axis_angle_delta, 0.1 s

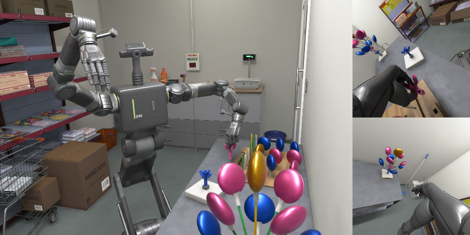R 517 -321 1409, 0 0 -100, 100 0 0, 96, tips 15 -12 123, 21 106 124, 4 106 125, -13 107 122, -28 104 102. L 351 371 958, 0 0 -100, -48 88 0, 7, tips 15 -32 124, 16 -62 126, 7 -45 63, -10 -42 56, -22 -42 51. Base. Camera 1467 -534 1547, -85 44 -28, 47 88 -6

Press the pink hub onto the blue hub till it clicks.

right position: 0.1 0.0 0.0; rotation: 0.67 0.74 0.02 0.1
left position: 2.3 -4.8 2.3; rotation: 0.00 0.02 -1.00 2.0; gripper: 0.0; thumb: 0.4 -3.4 -1.6; index: 0.6 3.2 -1.6; middle: 0.0 0.0 0.0; ring: -0.1 -0.1 0.0; little: 0.1 0.1 0.0
base: 0.0 0.0 0.0
